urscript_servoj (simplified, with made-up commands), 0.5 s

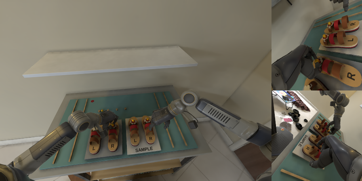R joints 51 71 -90 99 101 -71 -57, 399 -100 139, 0 0 -100, -17 99 0, 43, tips 15 7 125, 15 87 125, 7 43 74, -10 40 66, -22 39 59. L joints 77 50 -102 115 46 -57 6, 431 160 86, 5 -4 -100, -82 56 -7, 3, tips 18 -33 106, 18 -59 108, 7 -44 70, -10 -40 62, -21 -40 56. Torso joints 603. Base. Camera 116 4 670, 73 4 -68, 5 -100 0
right: servoj([0.8917, 1.2429, -1.5753, 1.7314, 1.7684, -1.2307, -0.9866])
right: rq_move(141)
right: set_thumb([0.015, 0.007, 0.125])
right: set_index([0.015, 0.087, 0.125])
right: set_middle([0.007, 0.043, 0.074])
right: set_ring([-0.010, 0.040, 0.066])
right: set_little([-0.022, 0.039, 0.059])
left: servoj([1.3480, 0.8795, -1.7716, 2.0050, 0.7996, -0.9892, 0.0973])
left: rq_move(247)
left: set_thumb([0.018, -0.033, 0.106])
left: set_index([0.018, -0.059, 0.108])
left: set_middle([0.007, -0.044, 0.070])
left: set_ring([-0.010, -0.040, 0.062])
left: set_little([-0.021, -0.040, 0.056])
set_torso([0.603])
set_base([0.000, 0.000, 0.0000])

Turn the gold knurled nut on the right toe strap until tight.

right: servoj([0.8907, 1.2441, -1.5737, 1.7302, 1.7701, -1.2321, -0.9865])
right: rq_move(142)
right: set_little([-0.021, 0.039, 0.059])
left: servoj([1.2864, 1.0169, -1.7543, 1.8866, 1.2003, -0.8994, -0.3261])
left: rq_move(255)
left: set_thumb([0.020, -0.053, 0.095])
left: set_index([0.022, -0.039, 0.094])
left: set_middle([0.007, -0.044, 0.065])
left: set_ring([-0.010, -0.040, 0.058])
left: set_little([-0.021, -0.040, 0.053])
set_base([0.000, 0.000, 0.0002])
